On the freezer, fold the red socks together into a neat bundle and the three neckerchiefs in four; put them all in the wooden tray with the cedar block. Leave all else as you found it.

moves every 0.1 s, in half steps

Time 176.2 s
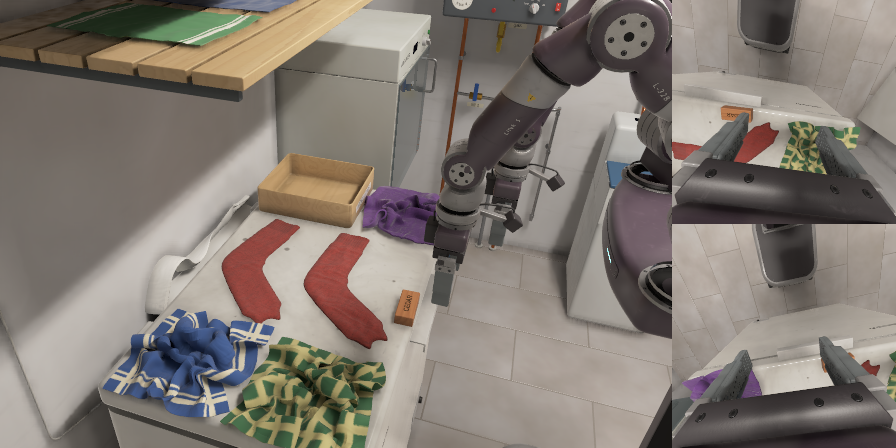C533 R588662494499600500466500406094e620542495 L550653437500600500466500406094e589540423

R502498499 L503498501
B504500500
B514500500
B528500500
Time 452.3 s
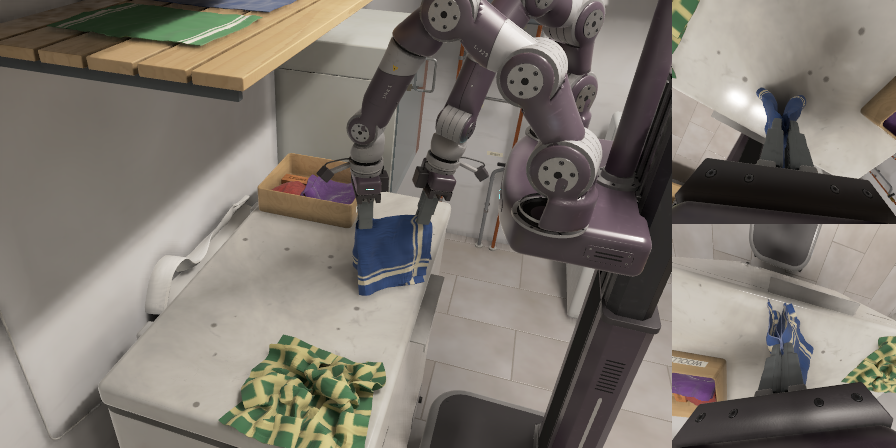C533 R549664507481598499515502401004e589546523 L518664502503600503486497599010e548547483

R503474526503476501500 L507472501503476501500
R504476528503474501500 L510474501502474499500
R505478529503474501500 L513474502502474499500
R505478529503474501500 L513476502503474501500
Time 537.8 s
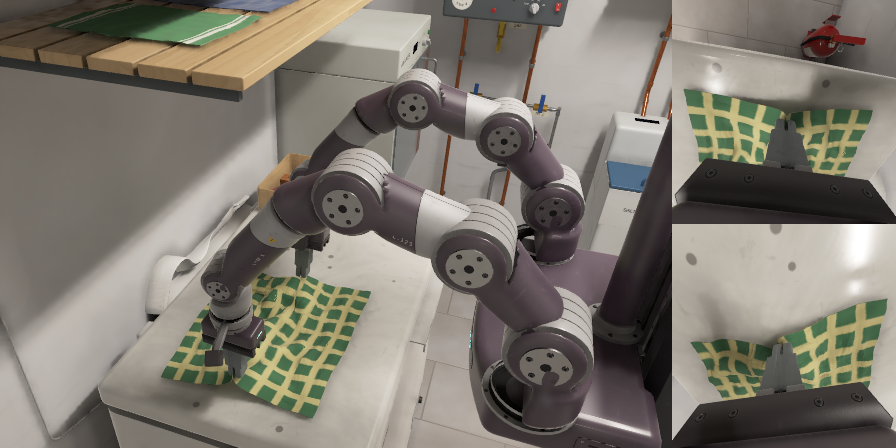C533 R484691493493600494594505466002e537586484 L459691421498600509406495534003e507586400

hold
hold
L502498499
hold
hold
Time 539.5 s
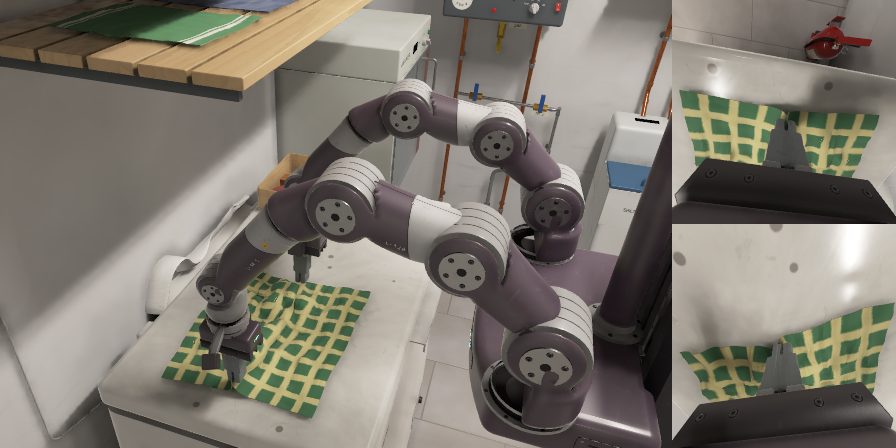C533 R484696494498600494594500466003e534591485 L458695422501600507406499534003e505589401

hold
hold
hold
R503498501500500500515
hold
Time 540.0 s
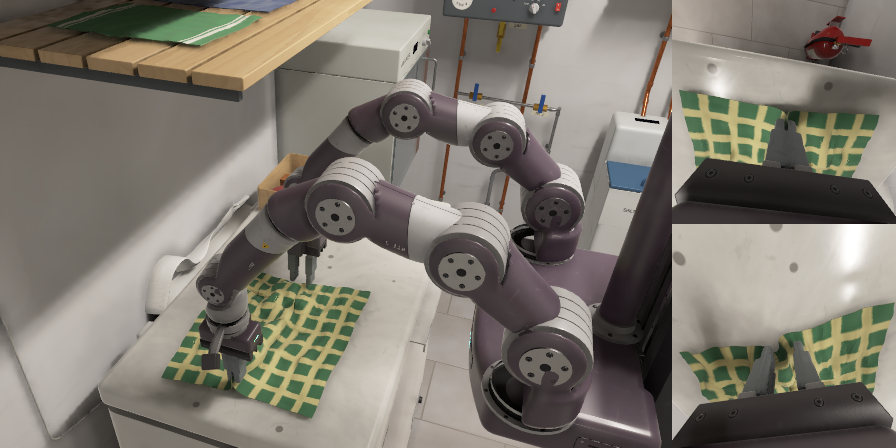C533 R484696494498600494594500466030e534591485 L458695422501600507406499534003e505589401

R502498499501500502515
hold
hold
hold
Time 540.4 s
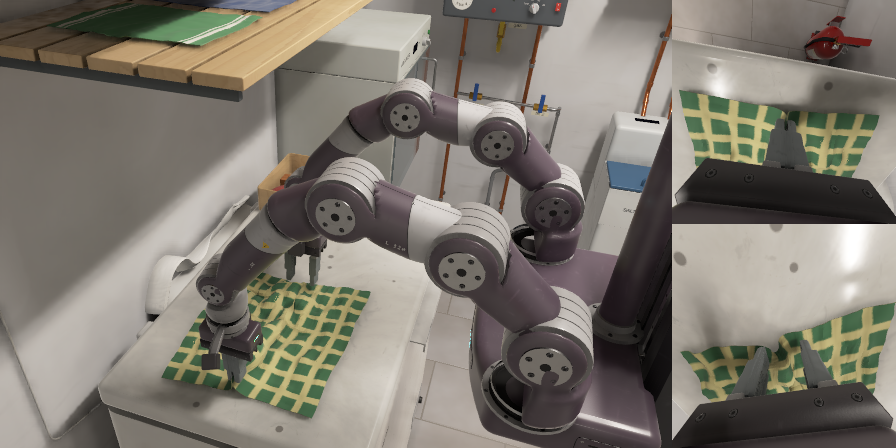C533 R484696494498600494594500466045e534590484 L458695422501600507406499534003e505589401

R498500496500502500493
R494502494500504500500
R494504494499506498500
R494504494500506500500
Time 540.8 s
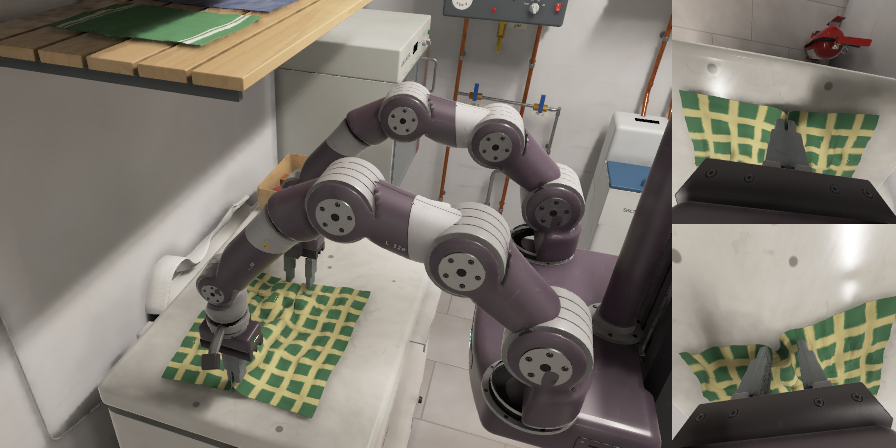C533 R483697493498600494593499463038e533592484 L458695422501600507406499534003e505589401

R497508495
R501512497
R501514497500500500500
R502512499
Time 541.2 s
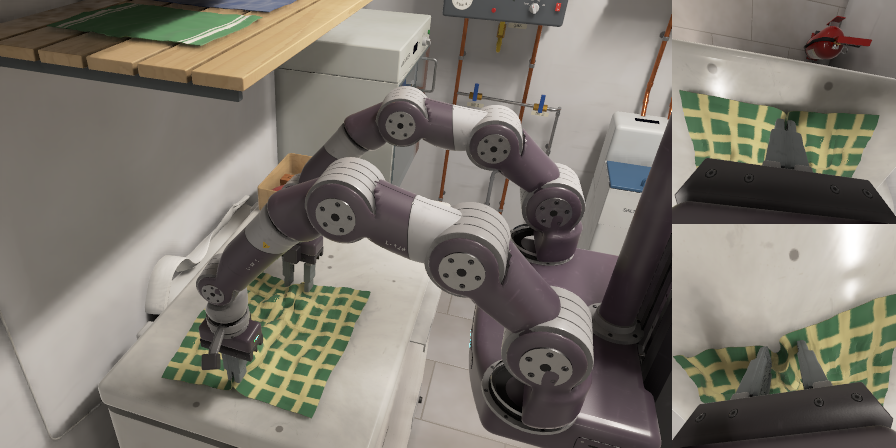C533 R482700492498600494593500462038e532594484 L458695422501600507406499534003e505589401

R502506499
R502502499
hold
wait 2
R503500501
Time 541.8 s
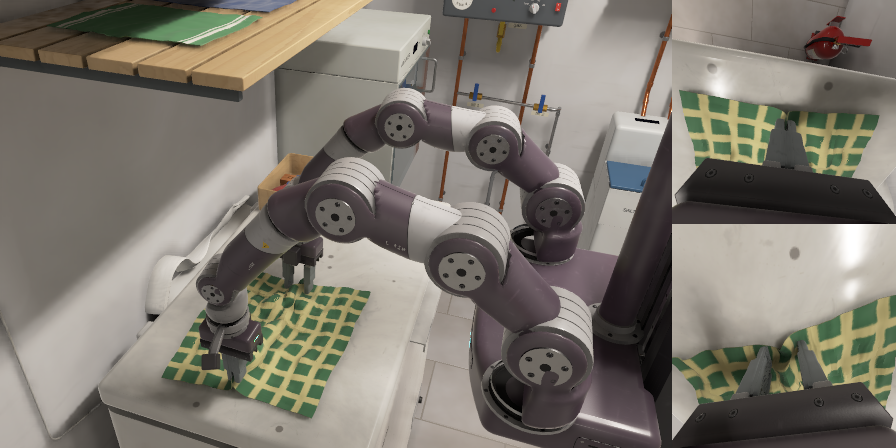C533 R482701492498600494593500462038e532595484 L458695422501600507406499534003e505589401

R502504499
R502506499
R502504499
R502504499
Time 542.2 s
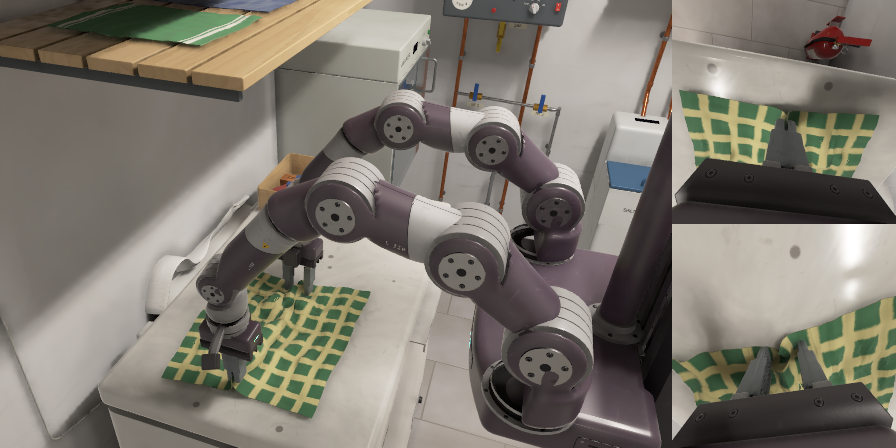C533 R482702492498600494593500462038e532596484 L458695422501600507406499534003e505589401

R502506499
hold
hold
R502504499
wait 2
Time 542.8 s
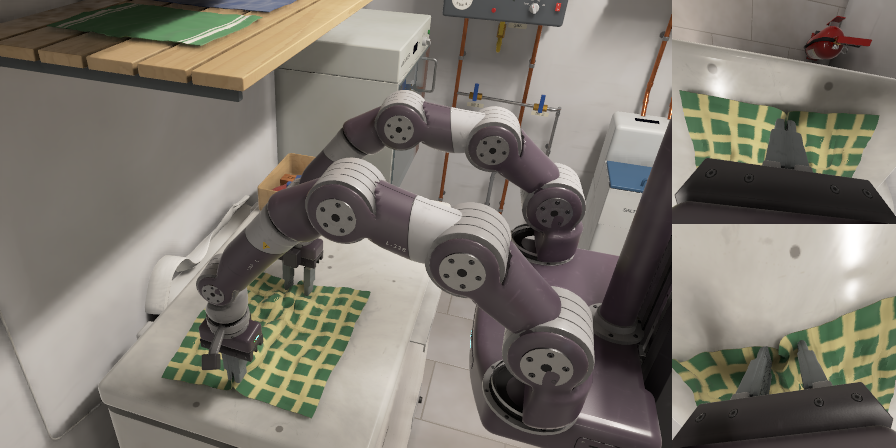C533 R482702492498600495593500462038e532596484 L458695422501600507406499534003e505590401

R502504499499500498497
hold
hold
hold
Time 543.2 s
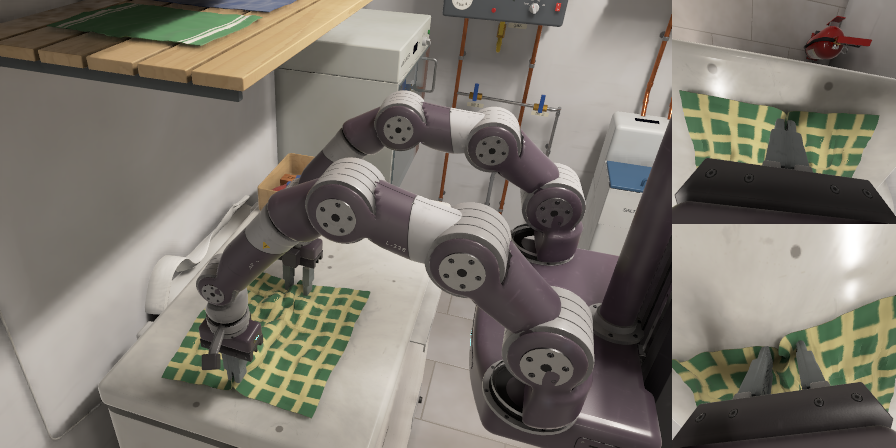C533 R482702492498600495593500462035e531596484 L458695422501600507406499534003e505590401

R504504500500500500497
hold
R504504498499500498497
hold
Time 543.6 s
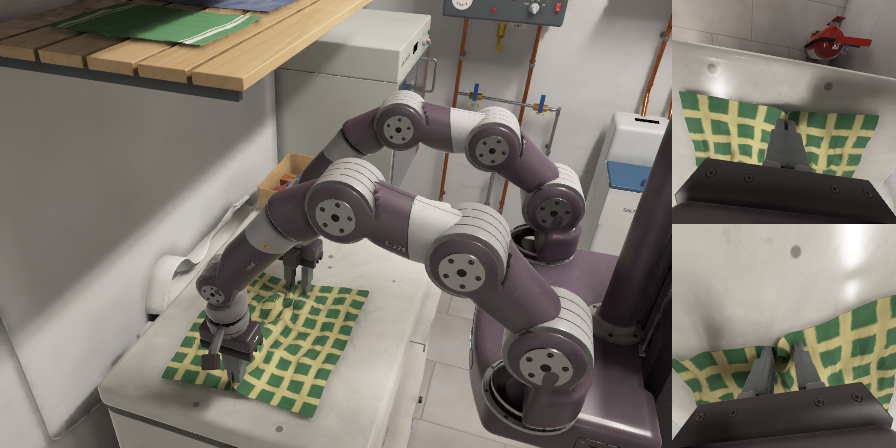C533 R482702492498600495593500462029e531596484 L458695422501600507406499534003e505589401

R503506501498500501497
hold
R504504498499500498497
hold
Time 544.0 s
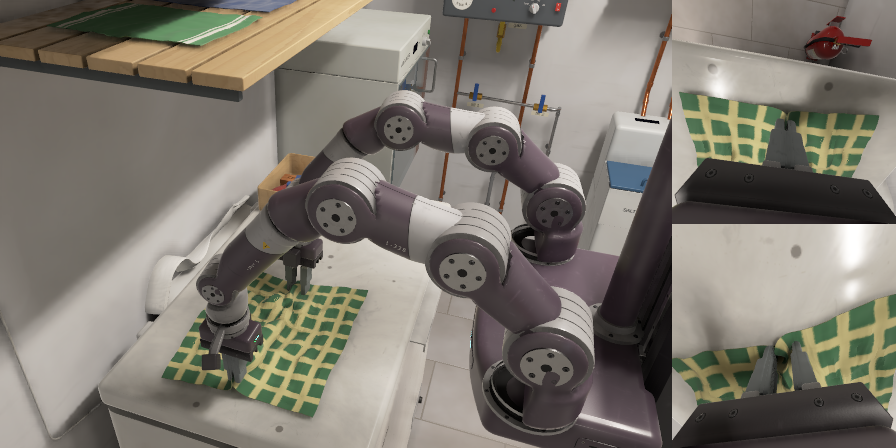C533 R482702492498600495593500462023e531596484 L458695422501600507406499534003e505590401

R504504500500500500497
R504506500
R504504498499500498497
hold
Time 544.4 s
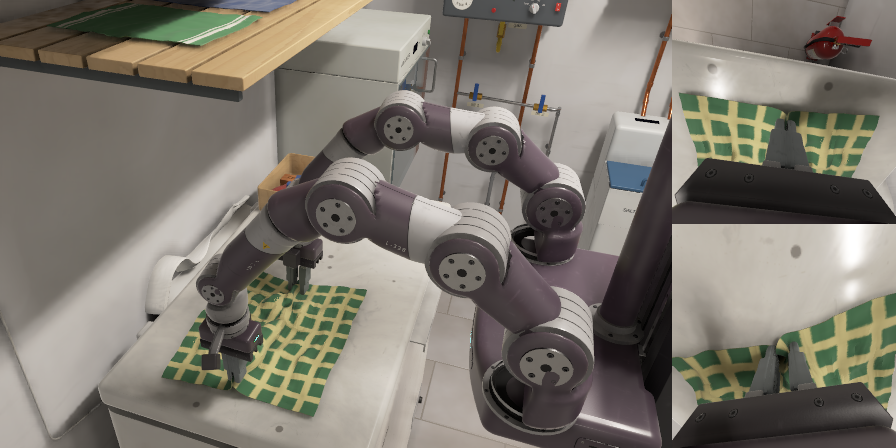C533 R482702492498600495593500463017e531596484 L458695422501600507406499534003e505589401

R503506501498500501497
hold
R504504500500500500497
hold
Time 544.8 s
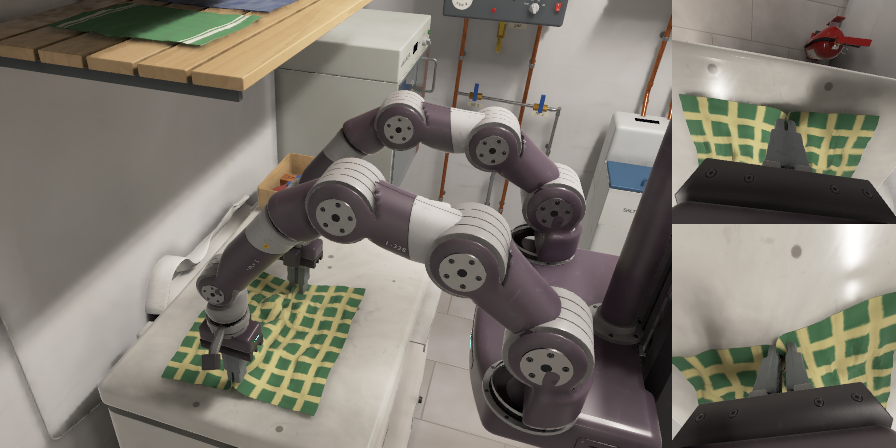C533 R482702492498600495593500463012e532596484 L458695422501600507406499534003e505590401

R504504498499500498497
hold
R503506501500500500497
hold
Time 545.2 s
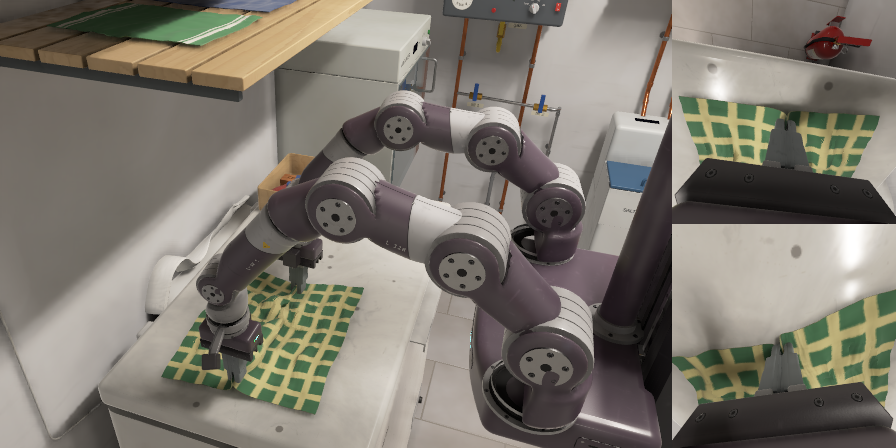C533 R482702492498600495593500463004e531596484 L458695422501600507406499534003e505589401

R504504500498500501503
hold
R502504499499502498495
hold
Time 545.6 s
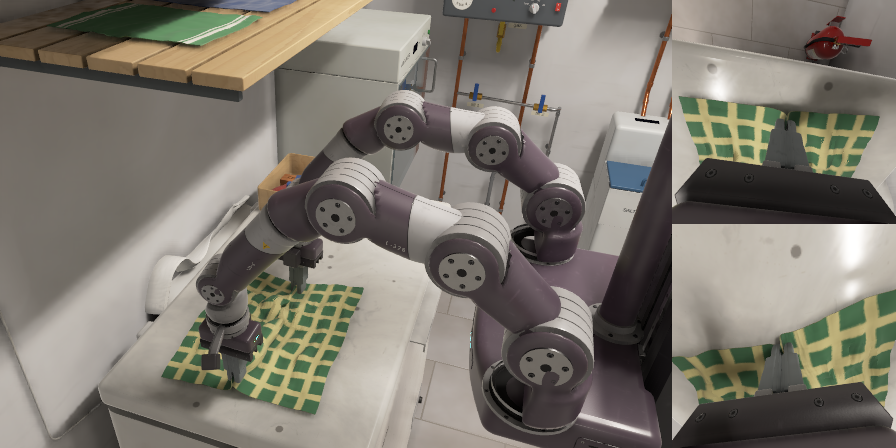C533 R482702492498600495593500462003e532596484 L458695422501600507406499534003e505590401

R504506500500500500500
hold
hold
R504504500
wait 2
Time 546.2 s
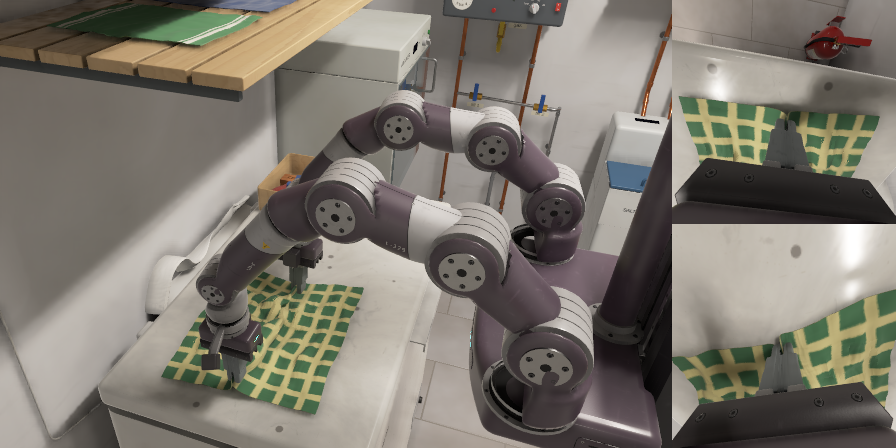C533 R482702492498600495593500462003e532596484 L458695422501600507406499534003e505590401

R504492500500498500500 L500492500
R506476499501498502500 L498484501501500502500
R506464499502498504500 L498478501502500504500
R509458500502496504500 L502474499500502504500
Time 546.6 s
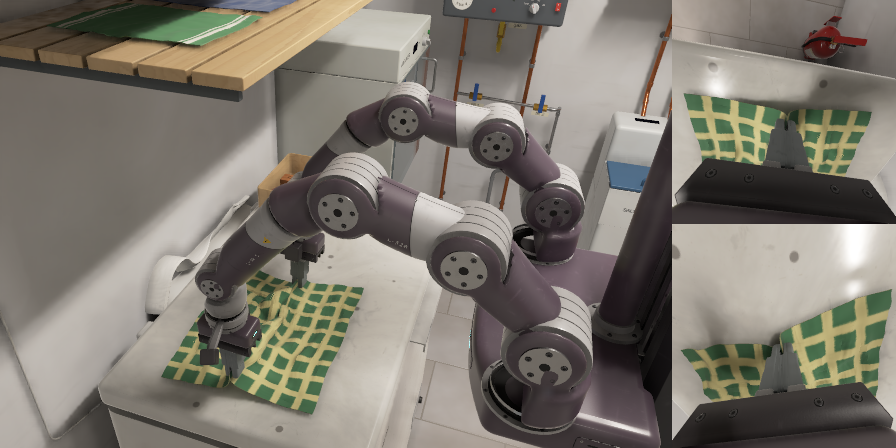C533 R483697492496600496593502464003e534592483 L457692422500600507406497534003e506588401

R507454501501496506500 L501470497500502504500
R504452500501498506500 L499464498503500505500
R504450500504498507500 L502458499504500507500
R504448500505500509500 L504452498503500510500
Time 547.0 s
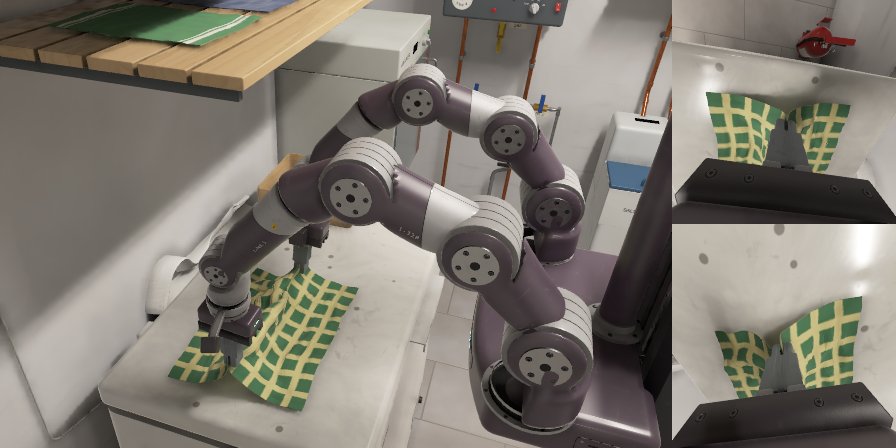C533 R483686492490600498594508466003e539583482 L457683422495599509407492535003e510582399

R506446499503500510500 L505448497504500511500
R507446501503500510500 L507446496504500511500
R507448501503500510500 L507444496503500510500
R506450499503500510500 L505446497502500508500
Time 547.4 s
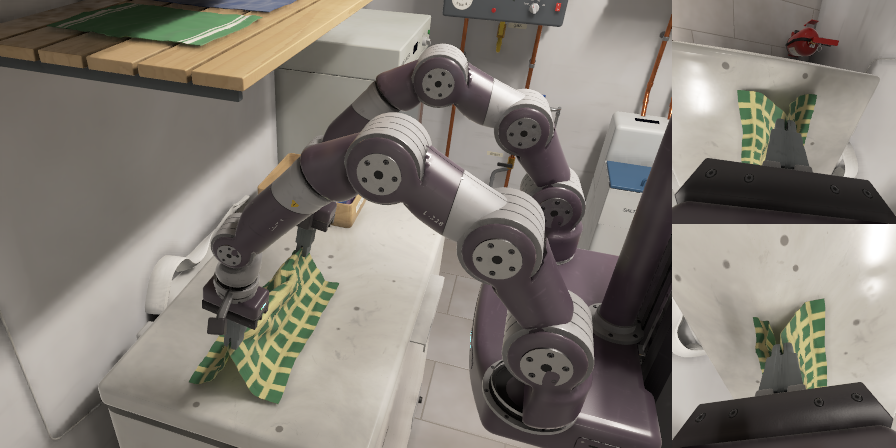C533 R484675492483598500593516466003e546574480 L458672421486598512407483534003e517572397

R506450499503500510500 L505450497504500507500
R508452498504500507500 L508454498504500507500
R508454498503500505500 L508456498502500508500
R508458498501500506500 L508458498501500506500
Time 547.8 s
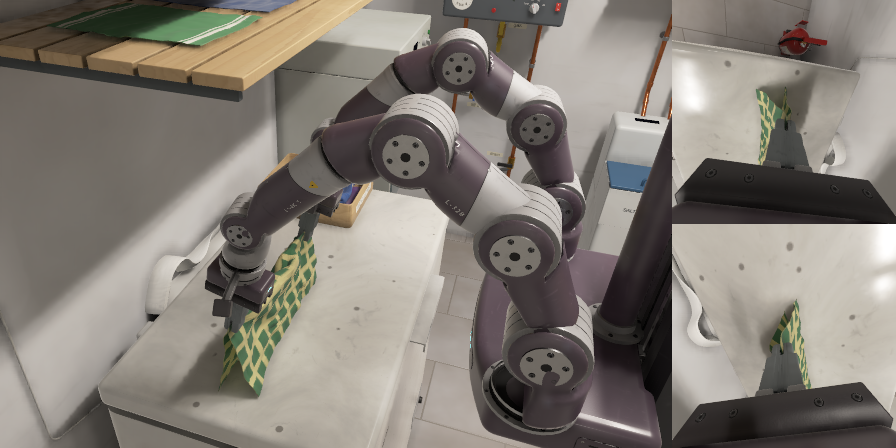C533 R486664492477597503592522467003e553567478 L460662420481597514409477534003e523566394

R508464498501500506500 L508464498502500504500
R508468498502500504500 L507468496502500504500
R506480499501500502500 L505480497502500504500
hold
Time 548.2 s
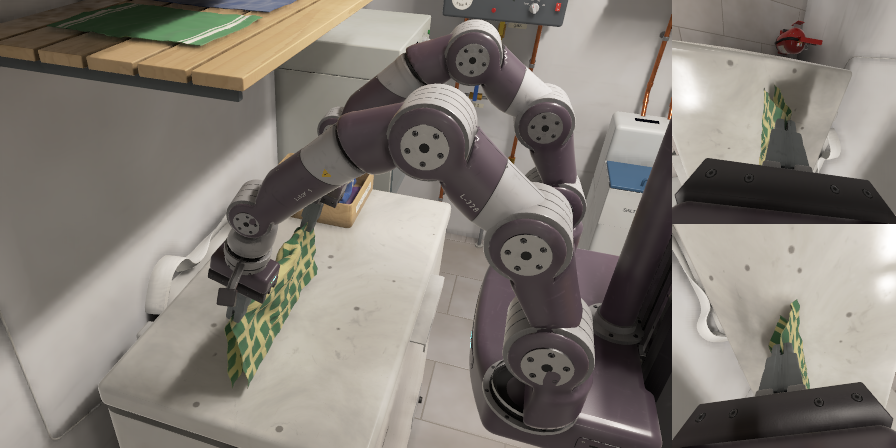C533 R487659491475597503591525467003e557563477 L461656420479596515409475533003e528562393

R500498500
hold
hold
hold
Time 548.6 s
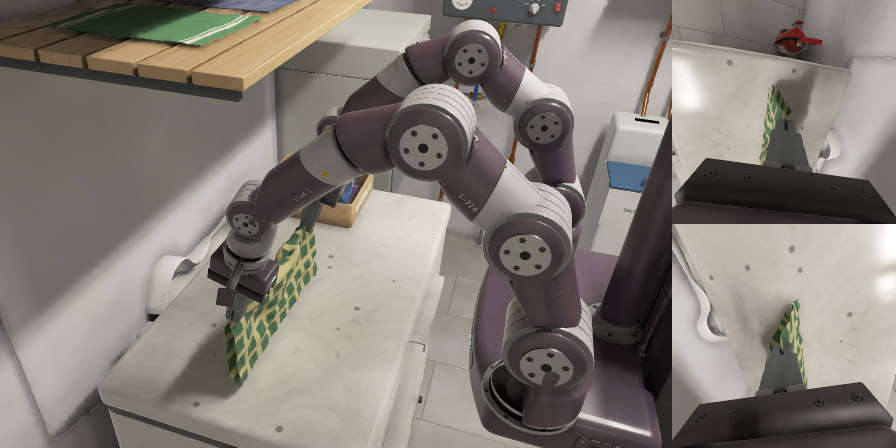C533 R487659492475597503591525467003e557563477 L460656420479596515409475533003e528562393

hold
hold
hold
hold
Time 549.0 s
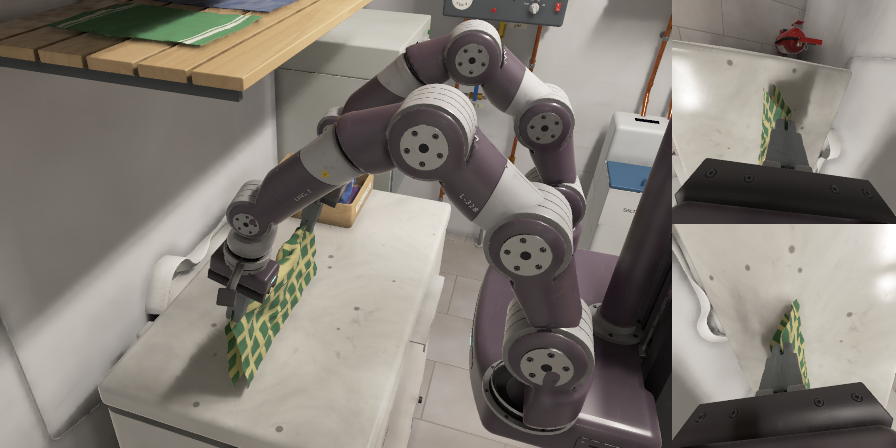C533 R487659491475597503591525467003e557563477 L461656420479596515409475533003e528562393

hold
hold
hold
hold
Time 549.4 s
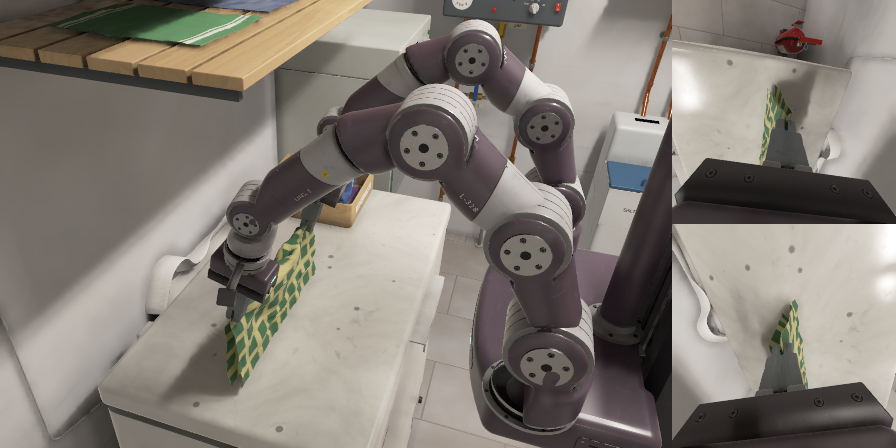C533 R487659491475597503591525467003e557563477 L461656420479596515409475533003e528562393

hold
hold
hold
R504508498 L504508498
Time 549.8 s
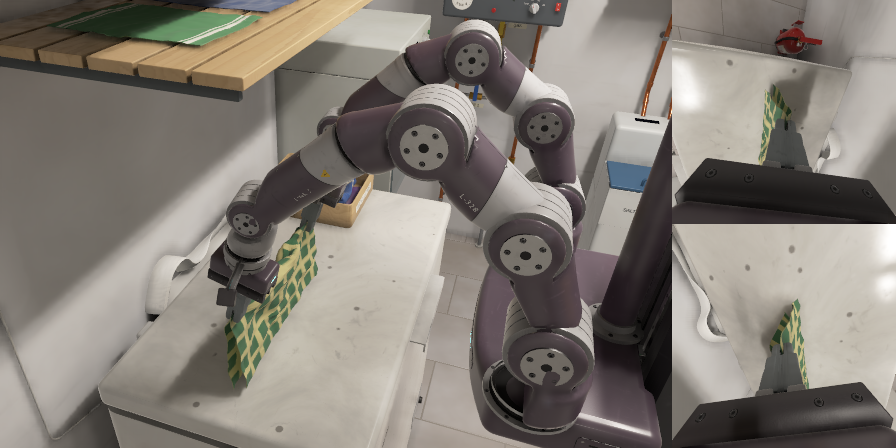C533 R487659491475597503591525467003e557563477 L460657420479596515409475533003e528562393

R507518496 L507520496
R511522494 L511526494499500498500
R514522492 L514526492
R517522493501500497500 L518524492499500498500
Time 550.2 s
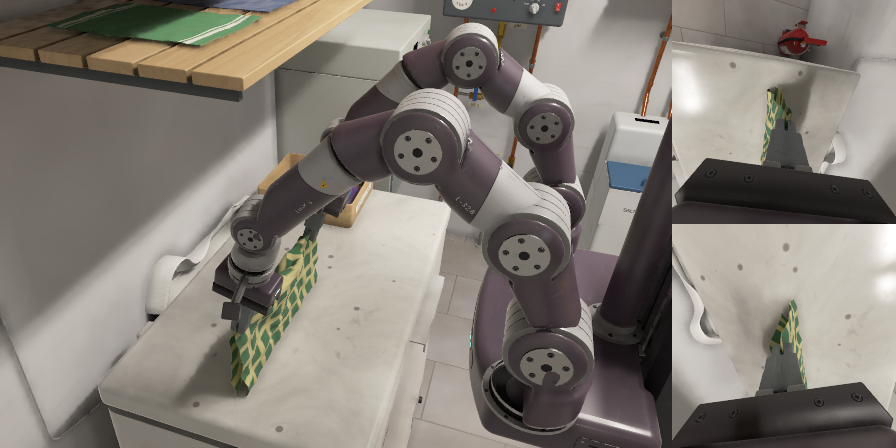C533 R489665490475597503591525467003e556564477 L463663419480597515409476533003e526563393

R520522491 L520524491499500498500
R526524490498500496500 L524524489499500498500
R530522488498500496500 L530524488498500496500
R530522488498500496500 L532524487498500496500
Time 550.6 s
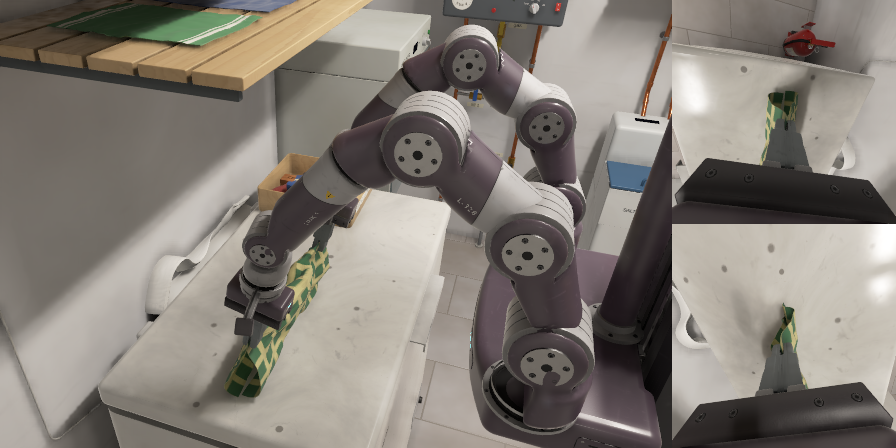C533 R494670488478597503592522466003e556565476 L468668416482597514408478534003e526564393

R532524487498500496500 L532526487498500496500
R532526487500500496500 L532526487498500496500
R532526487500500496500 L533528486498500496500
R534526488498500496500 L533528486500500496500
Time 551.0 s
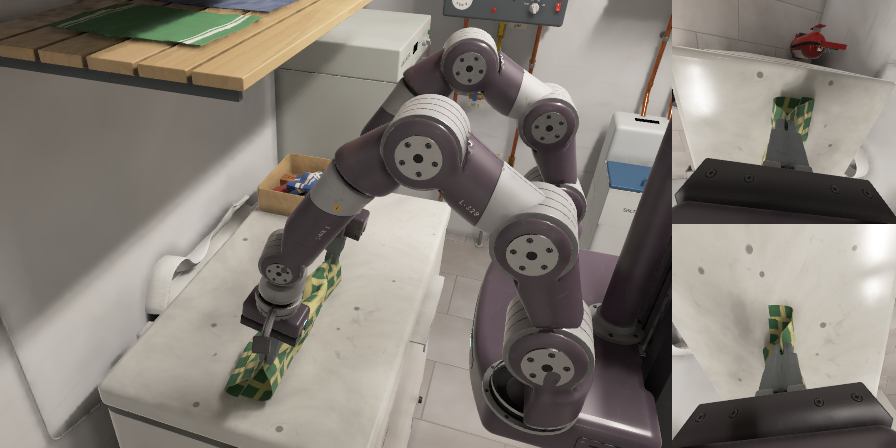C533 R501676485481598502592519466003e556566476 L475675413485598513408481534003e526565393

R534526488498500496500 L534526488500500496500
R536528487497500495500 L534526488497500495500
R534526488498500496500 L534528488497500495500
R534526488500500496500 L533528486498500496500
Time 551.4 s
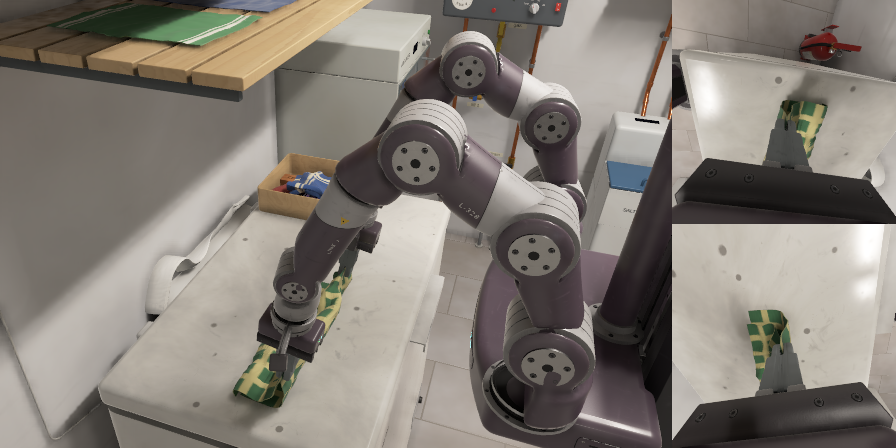C533 R508683482484599500593516466003e555567475 L482681411488599511407485534003e526566393

R533526486499500494500 L533528486498500496500
R533526486497500495500 L535528485499500494500
R534524488497500495500 L533526486498500492500
R534524488499500494500 L533524486496500493500
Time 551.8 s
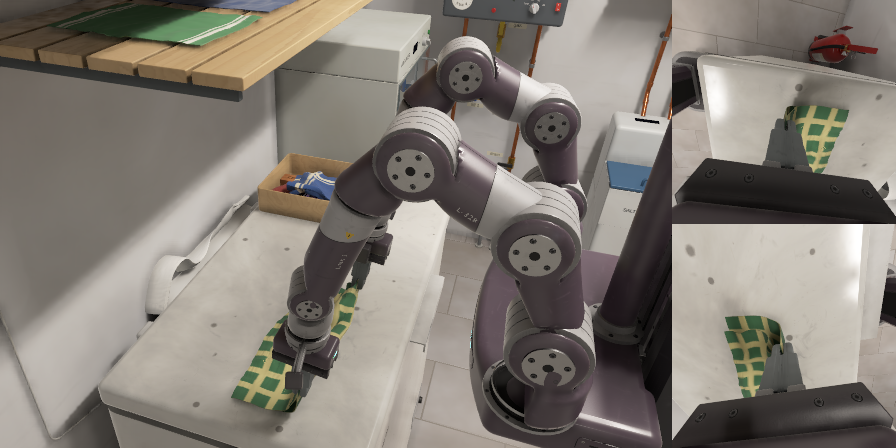C533 R515689479488599499593511466003e554569475 L489688408493599510407490534003e524569392

R533524486498500492500 L533524486497500495500
R530522488497500495500 L532524487499500494500
R531522490497500495500 L530524488499500494500
R531520490497500495500 L529522491497500495500
